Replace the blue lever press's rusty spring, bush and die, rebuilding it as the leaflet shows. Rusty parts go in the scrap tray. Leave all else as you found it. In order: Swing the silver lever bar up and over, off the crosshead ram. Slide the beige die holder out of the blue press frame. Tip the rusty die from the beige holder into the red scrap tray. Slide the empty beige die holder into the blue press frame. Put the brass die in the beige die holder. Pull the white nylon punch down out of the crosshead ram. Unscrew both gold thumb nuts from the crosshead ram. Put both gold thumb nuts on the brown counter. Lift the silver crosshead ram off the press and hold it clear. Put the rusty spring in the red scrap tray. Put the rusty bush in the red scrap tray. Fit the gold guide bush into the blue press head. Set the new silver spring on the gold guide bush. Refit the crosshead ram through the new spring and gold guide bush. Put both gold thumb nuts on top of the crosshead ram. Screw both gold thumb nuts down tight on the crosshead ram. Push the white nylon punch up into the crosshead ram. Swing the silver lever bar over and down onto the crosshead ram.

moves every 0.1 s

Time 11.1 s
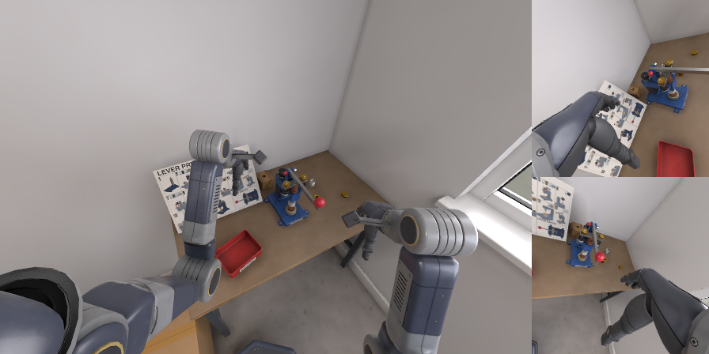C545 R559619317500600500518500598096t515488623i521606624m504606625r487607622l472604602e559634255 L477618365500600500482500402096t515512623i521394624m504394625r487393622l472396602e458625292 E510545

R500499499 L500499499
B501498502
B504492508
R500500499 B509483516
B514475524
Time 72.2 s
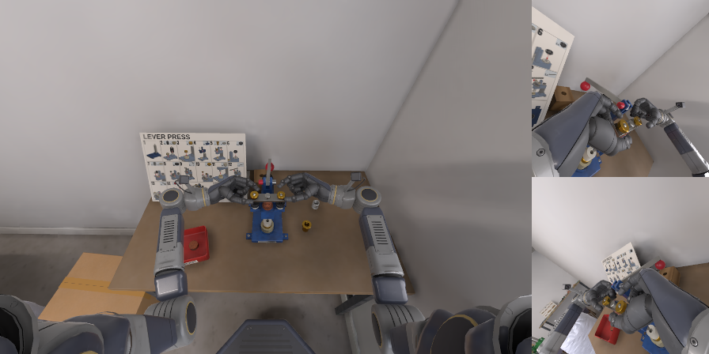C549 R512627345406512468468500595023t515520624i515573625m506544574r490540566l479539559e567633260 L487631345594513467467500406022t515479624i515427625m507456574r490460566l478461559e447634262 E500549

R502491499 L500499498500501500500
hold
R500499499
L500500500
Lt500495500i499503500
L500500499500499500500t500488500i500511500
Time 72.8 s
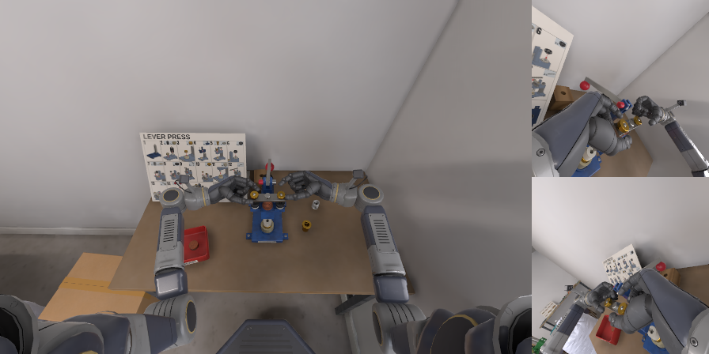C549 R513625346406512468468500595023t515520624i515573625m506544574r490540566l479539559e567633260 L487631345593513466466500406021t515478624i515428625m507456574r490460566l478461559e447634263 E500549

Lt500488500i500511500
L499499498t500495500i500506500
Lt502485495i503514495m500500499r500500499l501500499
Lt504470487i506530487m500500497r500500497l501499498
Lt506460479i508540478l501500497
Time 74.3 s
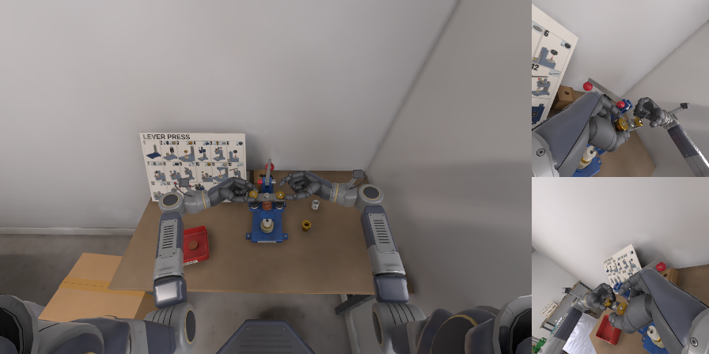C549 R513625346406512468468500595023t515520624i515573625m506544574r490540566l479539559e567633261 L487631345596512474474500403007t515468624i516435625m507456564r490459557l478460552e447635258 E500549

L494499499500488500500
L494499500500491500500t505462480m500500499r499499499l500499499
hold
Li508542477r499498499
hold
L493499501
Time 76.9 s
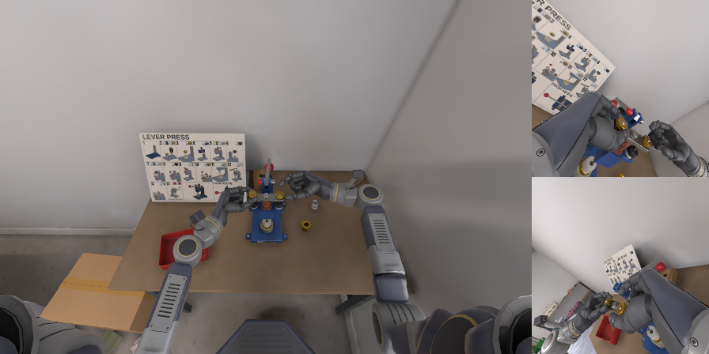C549 R512625345406512468468500595023t515520624i515573625m506544574r490540566l479539559e566633260 L487631344592513538538500408007t516467623i515434626m507455562r489457556l478458551e440634223 E500549

hold
hold
R498498498504498495500t500494500i500506500e508497504 L489499497500498499500t503481493i504524491
R499497498507497490500 Lt500499500i500500501
R501496498509496487500 L490499497500498500500t500501500i500498500
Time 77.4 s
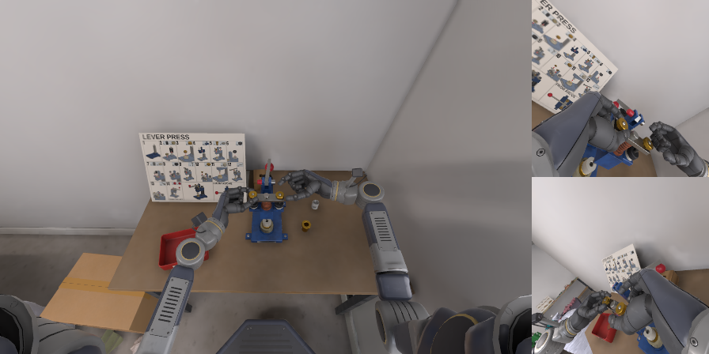C549 R513625345408520467466497594029t515516624i515578625m506544574r490540566l479539559e569632261 L486631344591512540540500409009t516468624i516433626m507455562r489457556l478458551e440634222 E500549

R500496497510494485500 Lt500501499i499497499
R500496498510494485500 Lt500501499i500497499
R502497499510495485500 Lt500509500i500493500m500501503r500501502l500501501
R502498499510495485500 Lt500516500i500488500m500501507r501504504l501503503
R502497498510494485500 L500498499t500513501i500492500m499501508r500501505l500501504
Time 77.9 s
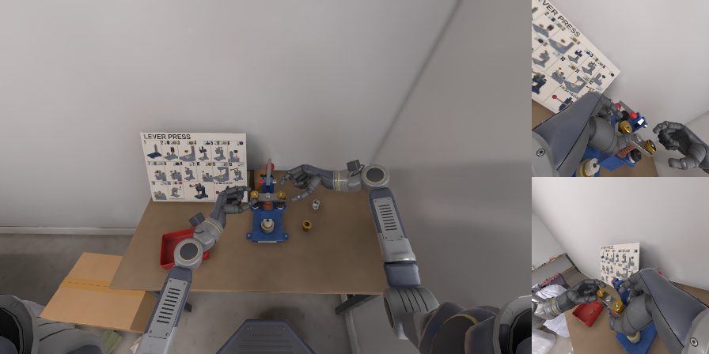C549 R515624345421551465455491589032t515514624i515579625m506544574r490540566l479539559e575628268 L485631344590513541542500409022t515478624i515425626m507456566r490459558l478459552e441634222 E500549

R501496497510494485500 L497491497m499500506r500501503l501501503
R500496497510495485500 L494484496501501501500m500500505r500499505l501501505
R500497496510495485500 L494484498502505506500m500500503
R501497497510495485500 L496487500503508512500m500500502l500500504
R501497498510495486500 L497492501503510515500r500500502
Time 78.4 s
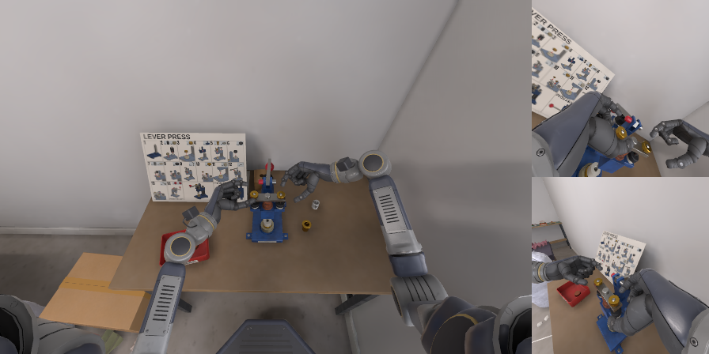C549 R516624344443577470443490582032t515514624i515579625m506544574r490540566l479539559e579625273 L483625343591520536536506407032t515485624i515421625m506457574r490459564l479461558e442635224 E500549

R501497497510494486500e510490510 L498496501503511515500l500500501
R500498496510494485500 L498497500504511515500r500501501
R500498497510495485500 L499497500504511515500r500501501
R500498497510495485500 L499497500504511515500
R501498496510495485500 L499497501504511515500
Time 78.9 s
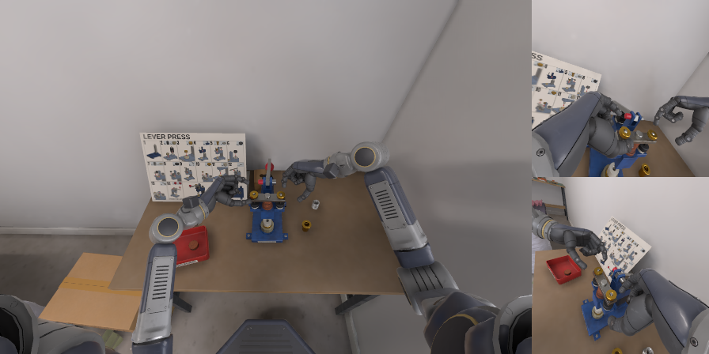C549 R517624344467592481434492574032t515514624i515579625m506544574r490540566l479539559e583620278 L482624343589542521515518403032t515485624i515421625m506457574r490460566l478461560e445637235 E500549

R500498496509495485500 L499497501504510515500
R500499497509494485500 L499497501503510515500
R500502496510494486500 L500497500503511516500
R500506496509495487500 L500497500504511516500
R500512497506497492500 L500497500504511515500
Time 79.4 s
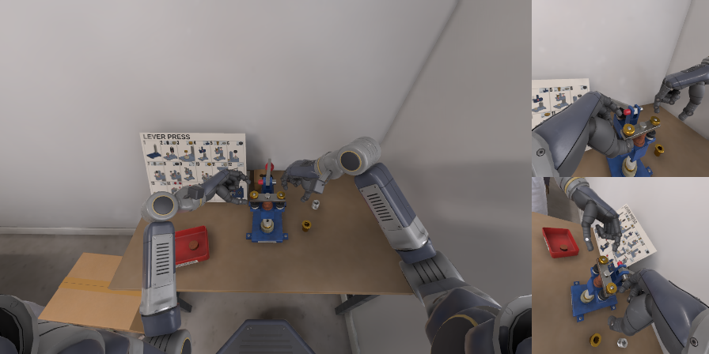C549 R519625343497600498425499566032t515514624i515579625m506544574r490540566l479539559e585617281 L482624344574567507486525404032t515485624i515421625m506457574r490460566l478461560e447637249 E500549

R500515498 L500498500504511515500
R500511499500500499500 L500498500503511515500
L501497500503511515500
L501497500504510515500
L500498500504510515500
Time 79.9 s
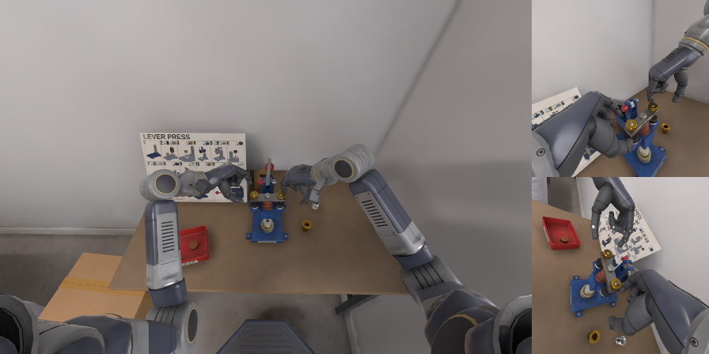C549 R519629343500600499424500565032t515514624i515579625m506544574r490540566l479539559e584619279 L481624344553585499460524411032t515485624i515421625m506457574r490460566l478461560e448634262 E500549

L500498500504511515500
L501498499503511515500
L501498499503511516500
L501498499504511515500e504492518
Ri500501500 L501498499504510515500
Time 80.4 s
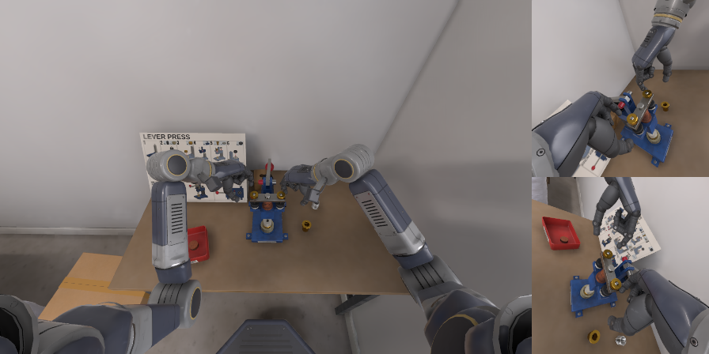C549 R519629343500600499424500565032t515514624i515579625m506544574r490540566l479539559e584619279 L480624344526597497437514424032t515485624i515421625m506457574r490460566l478461560e449631272 E500549

L501499499504510515500
L501502499504511515500
Ri500501501 L500506499503510514500
L500512499502506509500
L500516499
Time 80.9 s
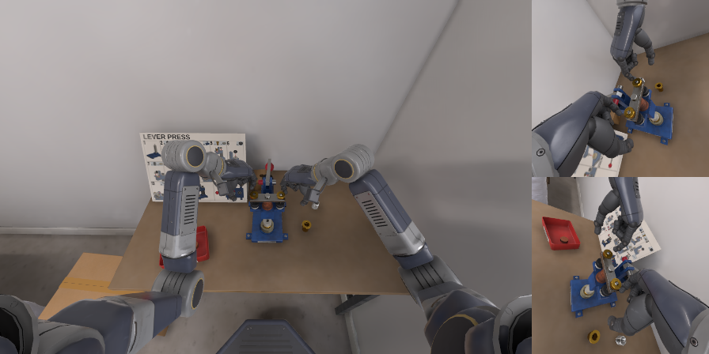C549 R519629343500600500424500565032t515514624i515579626m506544574r490540566l479539559e584619279 L480627344501600500423501436032t515485624i515421625m506457574r490460566l478461560e449629276 E500549

L500511498
hold
L500500499
Ri501501499
R499500499 L499500498i500501500
R493500500 L495499494500501501500
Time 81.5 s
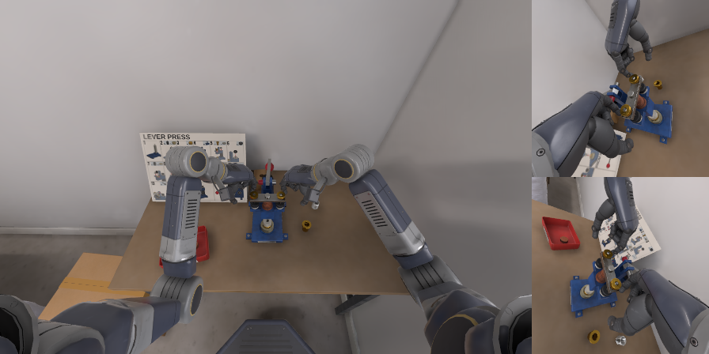C549 R519630343500600499424500565032t515514624i515579625m506544574r490540566l479539559e584619279 L480630344500600500423500436032t515485624i515420625m506457574r490460566l478461560e449630274 E500549

R486500499501500500500 L491499490
R483500494i500501500 L494500485i500501500
R482499486e497500503 L500500481
R485498480 L508499480i502503500
R493498478i502494500 L516499481
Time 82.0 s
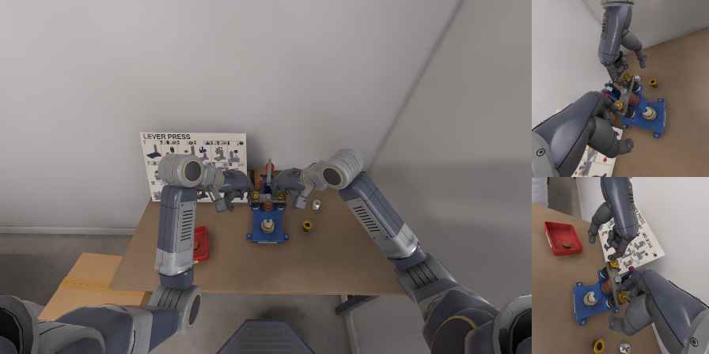C549 R512629338500600500424500565034t515514624i515582625m506544574r490540566l479539559e583619280 L480629336500600500423500436029t515485624i514425625m506457574r490460566l478461560e449632269 E500549

R504499482i502494500 L520500488
R511500490i500498500 L519500499i501496501
R514500499 L512500508i500498500
R514500504 L505500513
R514500510i499501500 L497500515
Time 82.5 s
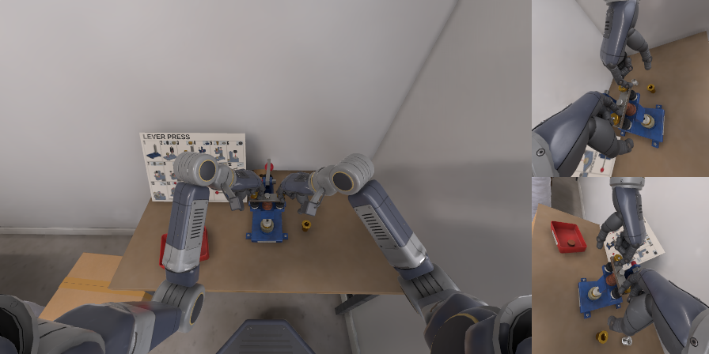C549 R516629335499600500424499565031t515514624i516577625m506544574r490540566l479539559e583621276 L486629338499600500422499437031t515485624i516421625m506457574r490460566l478461560e449631271 E500549

R512500516 L490499516
R506500519i498505501 L484499515i498499500
R497501518i498506501 L480500511i497503500
R489500510i499505500 L481500501i498507500
R484498501i500501500 L485499491i499508500
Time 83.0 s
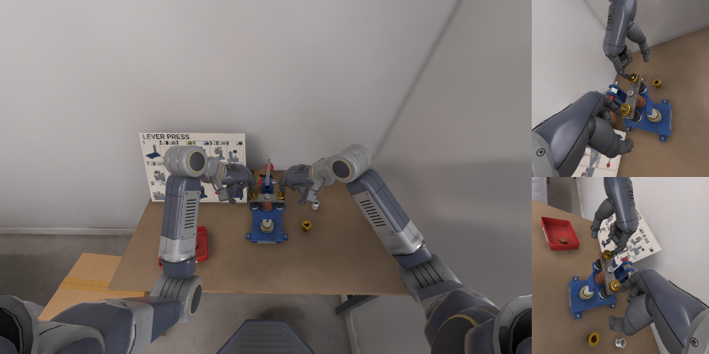C549 R517630343500600500424500565033t515514624i514581625m506544574r490540566l479539559e584618279 L479629342500600500422500437032t515485624i514420625m506457574r490460566l478461560e448630274 E500549

R484498492i501499500 L493498484i500504500
R485499486i501498500 L501499481i501501500
R489499482i502495500 L509500482
R495499480i502493500 L515500484
R504499484i501494500e504503491 L519500490i502496501
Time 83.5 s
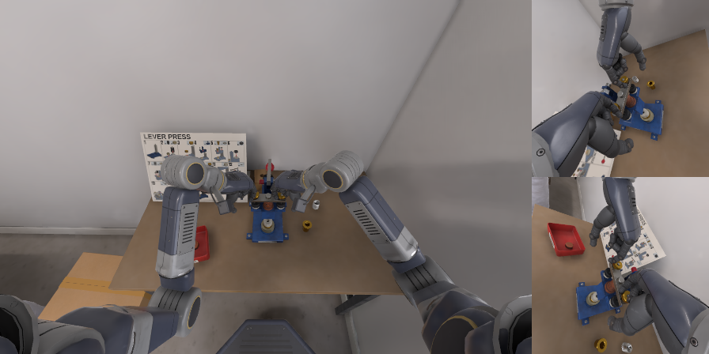C549 R512629336500600500424500565032t515514624i515579625m506544574r490540566l479539559e582620279 L482629335500600500423500437030t515485624i515424625m506457574r490460566l478461560e449632269 E500549

R510500489 L519500498i501495501
R514500497i500501500 L512500507i500497500
R515500504 L505500513
R513500510 L497500515
R511500516i498503500 L491499516i499500500
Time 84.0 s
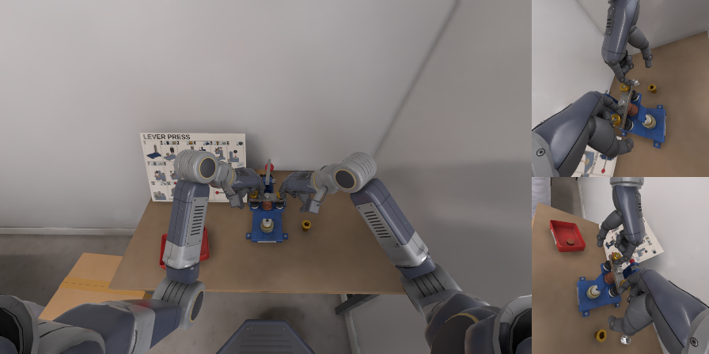C549 R518629337500600500424499564030t515514624i517576625m506544574r490540566l479539559e584621276 L486629340500600500422500437032t515485624i516420626m506457574r490460566l478461560e449631273 E500549

R506500519 L484499515
R497500517i497506500 L481500510i498504500
R489500510i499505500 L481501500i499507499
R484499501i500501500 L485499491i500507499
R484498492i501499500 L493498484i500504499
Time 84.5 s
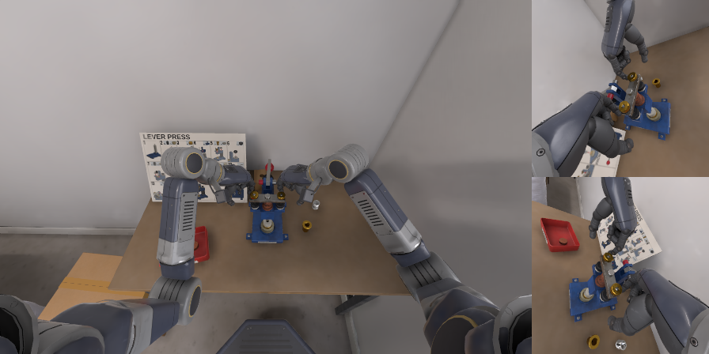C549 R516630343500600500424500565033t515514624i514581625m506544574r490540566l479539559e584618280 L478629342500600500423500437031t515485624i514421625m506457574r490460566l478461560e448630273 E500549

R485498486 L501498481
R488499481i502496500 L509500482
R494499480i503493500 L515500484i501500501
R504499484i502493500 L518500490i501497501
R510500489 L518500498i501495501
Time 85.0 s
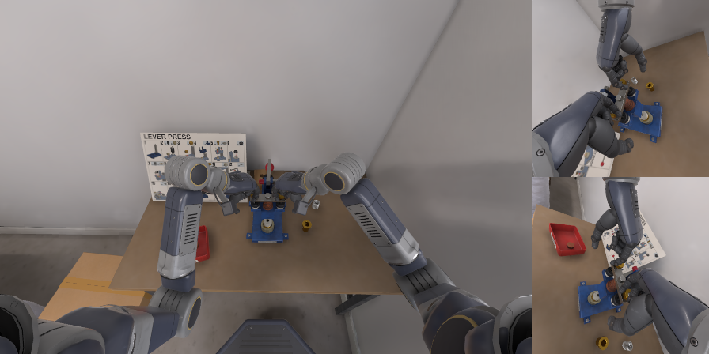C549 R513629335500600501424500565031t515514624i516578625m506544574r490540566l479539559e582621278 L483629335500600500423500437030t515485624i515423625m506457574r490460566l478461560e449632269 E500549

R514500497i499500500 L513500507
R515500504i499502500e508497496 L506500513
R513500510 L497500515i500499500
R511500515 L490499516
R505500518i498505500 L484500515i498499500
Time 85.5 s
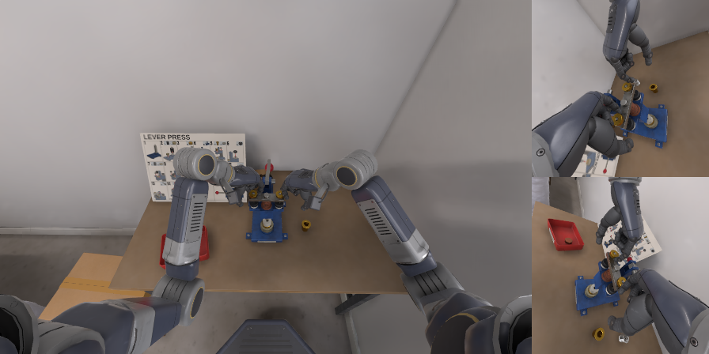C549 R519629340500600500424499565031t515514624i516577625m506544574r490540566l479539559e584620277 L484629343500600500422500437034t515485624i517416626m506457574r490460566l478461560e449630275 E500549

R497500517i498506500 L480500511i498503500
R489500510i499505500 L481500500i498506500
R484499502i500502500 L486499490i499506500
R484498492i501499500 L493499484i500504500
R485498486 L501499481
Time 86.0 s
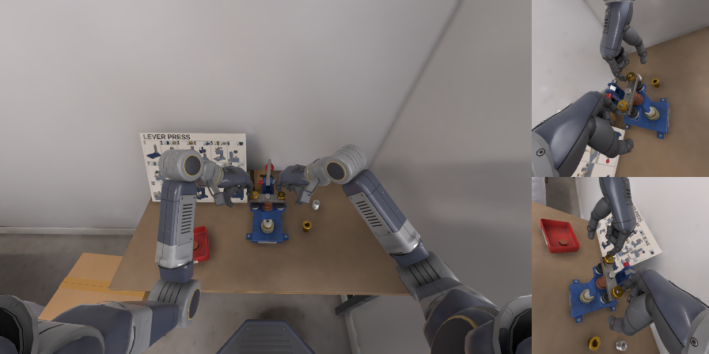C549 R514629342500600500424500565035t515514624i513585625m506544574r490540566l479539559e583618280 L478629340500600501423500436031t515485624i513422625m506457574r490460566l478461560e448631272 E500549

R488499481i502496500 L509499482
R494499480i502493500 L516499483i502500500
R503499483i501494500 L519500490
R510500489 L518500499i501496500
R514500498i500501500 L511500507i500497500
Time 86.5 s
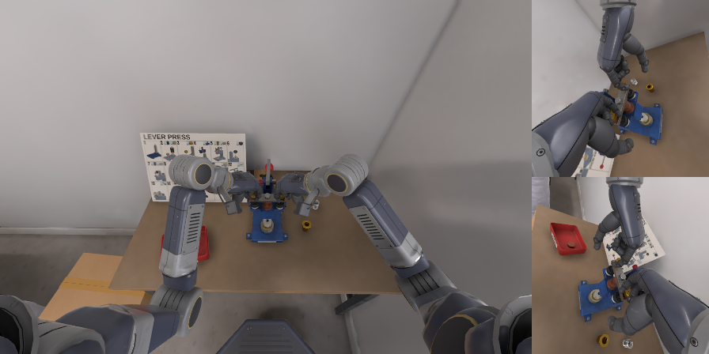C549 R514629335500600501424499565031t515514624i515578625m506544574r490540566l479539559e582621277 L485629336499600500423500437031t515485624i515422625m506457574r490460566l478461560e449632270 E500549

R515500504 L505500512
R514500510 L498500515
R511499516e507492507 L491499516i499499500
R506500519i498504500 L484500515
R499501517i497506500 L481500512i498503500
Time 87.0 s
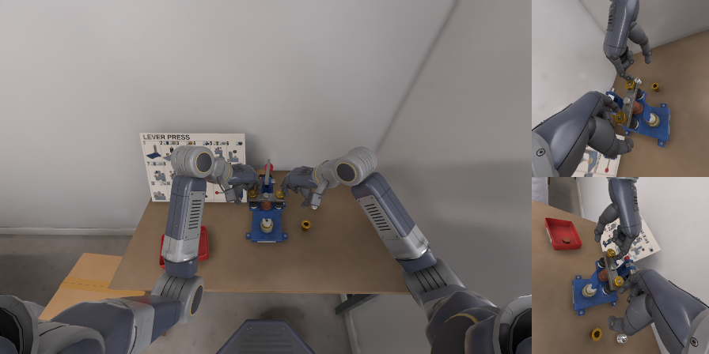C549 R519629342500600500424500565031t515514624i515578625m506544574r490540566l479539559e584619278 L482629344499600500422500437034t515485624i515415625m506457574r490460566l478461560e448630275 E500549

R495500509i498505500 L485500505i498507500
Ri500501500 Li499506500
Li500502500
Ri501498500 Li501500500
Li501499500
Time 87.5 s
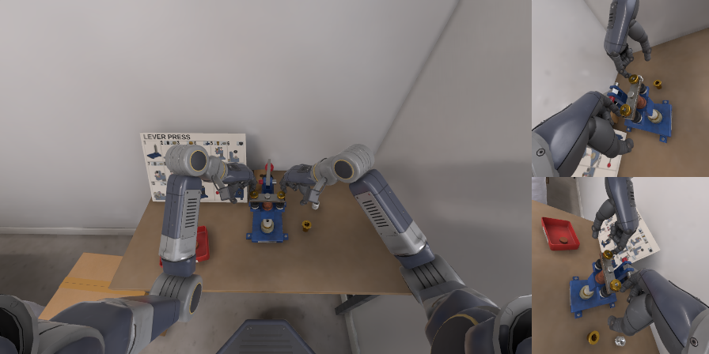C549 R519629343500600500424500565033t515514624i514581625m506544574r490540566l479539559e585618279 L480629344500600500423500437031t515485624i514422626m506457574r490460566l478461560e448630275 E500549

hold
R499500499
Ri501498501 Li501499500
hold
R500500499
Ri501499500
hold
R496500499 L497499497
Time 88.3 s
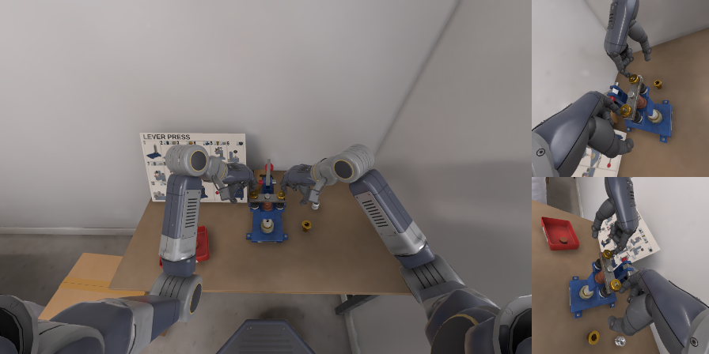C549 R519629343500600500424500565032t515514624i515578626m506544574r490540566l479539559e585618279 L480629344500600500423500437031t515485624i515421625m506457574r490460566l478461560e448630275 E500549

R490500500 L493500494
R484500497 L493500489
R481500490i501501500 L497499484
R483499483i502501500 L503499481i501504500
R489498478 L511499479
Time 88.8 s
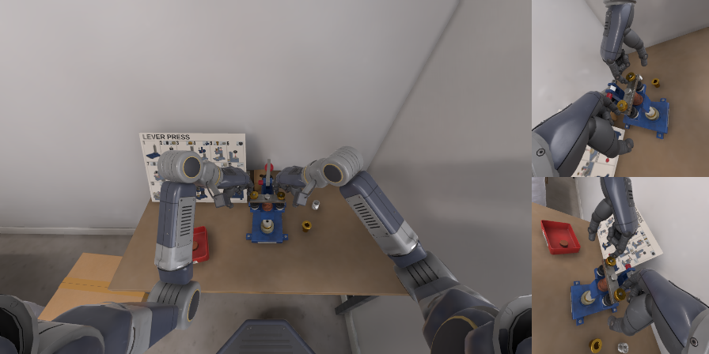C549 R512630340500600500425500566034t515514624i514584626m506544574r490540566l479539559e582619279 L478629338500600501424500435032t515485624i513419625m506457574r490460566l478461560e448631270 E500549

R498498479i502495499 L519499482i503503500
R508499486i500498500 L521500492
R513500495i499500500 L516501504i501497500
R515501502 L509501512i500498500
R514500508 L501500515i499499500
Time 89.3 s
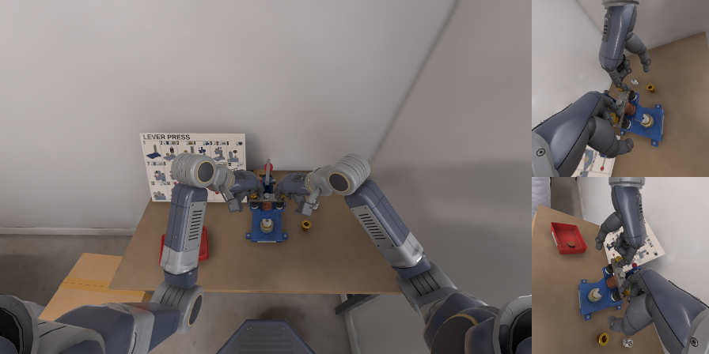C549 R515629335499600500424499565032t515514624i517579625m506544574r490540566l479539559e582621276 L485629338499600500423499437031t515485624i516421625m506457574r490460566l478461560e449631271 E500549

R514500514i498500500 L494499516
R510500519i497503500e506492509 L487499516i498499500
R503501520i497507500 L482500514
R493501515i497508500 L480500507i498505500
R486499506i499504500 L482499496i499507500
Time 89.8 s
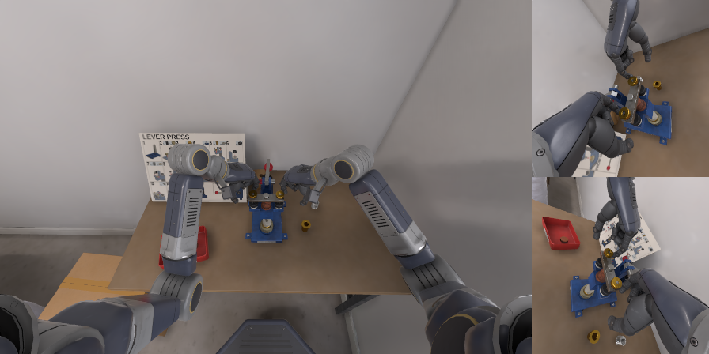C549 R518629342500600500424500565032t515514624i514579625m506544574r490540566l479539559e584618280 L481629344499600500422499437033t515485624i515418625m506457574r490460566l478461560e447629275 E500549

R484498496i501500500 L489498486
R484498489 L498498481i501500500
R487499484i502497500 L505499482
R492499481 L512500483
R499499482i501494500 L518500487i501497500
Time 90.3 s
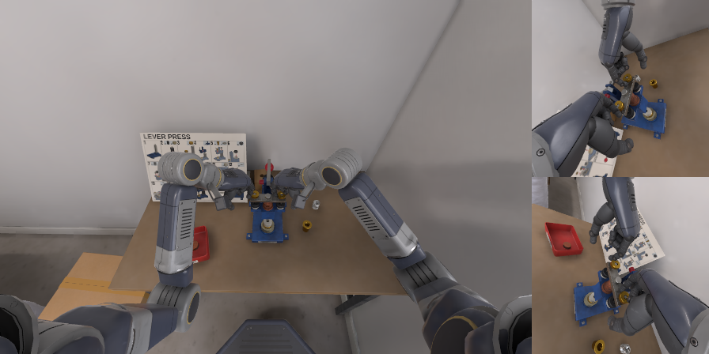C549 R512629339500600500424500565034t515514624i515582625m506544574r490540566l479539559e582619280 L479628338500600501423500436030t515485624i514424625m506457574r490460566l478461560e448632270 E500549

R507500486 L520500494i501494501
R512500494i500500501 L516501503i501493501
R516500502i499501500 L510501510i500495500
R515500507 L502500514
R514500514 L494499517i499499500
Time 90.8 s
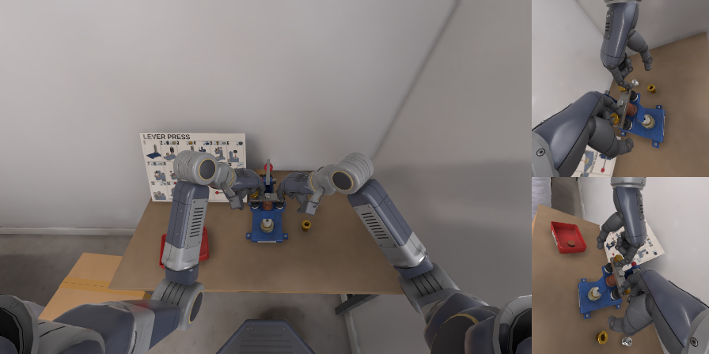C549 R517629336499600500423499564031t515514624i517576625m506544574r490540566l479539559e583621276 L486629339499600500422499437032t515485624i517419626m506457574r490460566l478461560e449631273 E500549

R510500519i498504500e506491509 L487499517
R502501520 L483500513i498502500
R493501514i498509500 L481500505i498505500
R486499505i499506500 L484499495i499506500
R484498497i500501500 L490498487i500503500
